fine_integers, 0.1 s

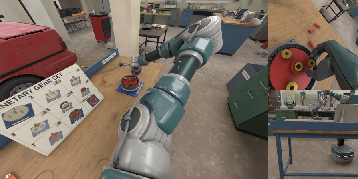R 187 -669 926, 1 0 -100, 13 -99 0, 35, tips 15 22 125, 23 72 125, 6 71 125, -10 41 65, -21 39 59. Base. Head -78 46. Camera 66 -85 1394, 14 -68 -72, -98 -21 0
18675,-66933,92618,31324,2122,143,3469,1511,2173,12478,2322,7154,12535,643,7130,12532,-968,4061,6549,-2095,3878,5922,0,0,0,-13639,7978

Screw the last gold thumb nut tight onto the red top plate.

18671,-66922,92610,31325,2125,158,2468,1511,2773,12478,2322,6654,12535,643,6630,12532,-975,4076,6545,-2154,3908,5862,12,-3,2,-13626,7979
